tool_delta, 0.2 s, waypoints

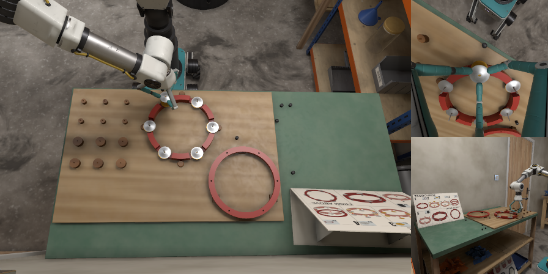R -93 980 491, 0 100 0, 100 0 1, 35, tips 0 -23 166, 21 12 167, -21 12 167. Base. Camera 1020, 5 94 33, 100 -6 0

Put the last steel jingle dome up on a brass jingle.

R498501505500500500485t500501500i497498498m502499499 B500500500
